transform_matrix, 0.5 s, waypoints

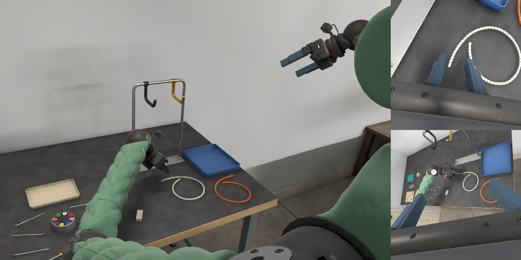R 632 -431 1387, 68 39 -62, 14 -90 -41, 110. L 937 -158 914, 10 -59 -80, -99 -17 0, 32. Camera -50 469 1678, 71 -55 -44, -58 -81 8
right matrix: 0.715 0.142 0.685 0.632 -0.196 -0.900 0.391 -0.431 0.671 -0.413 -0.615 1.387; gripper: 0.110
left matrix: 0.136 -0.986 0.098 0.937 -0.787 -0.167 -0.594 -0.158 0.602 0.003 -0.798 0.914; gripper: 0.032

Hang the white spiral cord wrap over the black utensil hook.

right matrix: 0.714 0.142 0.685 0.632 -0.195 -0.900 0.390 -0.431 0.672 -0.412 -0.615 1.387
left matrix: 0.136 -0.986 0.100 0.945 -0.787 -0.168 -0.594 -0.178 0.602 0.002 -0.798 0.863
